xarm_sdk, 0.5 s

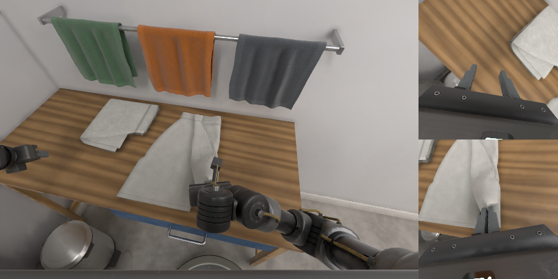R 381 2 958, 61 6 -79, 10 -99 0, 4. L 484 606 958, 54 21 -82, 36 -93 0, 50. Base. Head 0 52. Camera 125 0 1519, 61 0 -79, 0 -100 0
right.set_servo_cartesian([380.8, 2.3, 958.1, 179.8, -37.7, 6.0])
right.set_gripper_position(28)
left.set_servo_cartesian([483.9, 605.9, 958.2, 179.9, -35.1, 21.4])
left.set_gripper_position(390)
base.move(0.0, 0.0, 0.0)
head.move(0.0, 52.1)

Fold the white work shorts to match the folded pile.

right.set_servo_cartesian([380.7, 2.4, 958.3, 179.9, -37.8, 6.0])
right.set_gripper_position(0)
left.set_servo_cartesian([482.7, 606.3, 958.6, 179.9, -35.1, 21.4])
base.move(8.2, 0.3, 4.3)
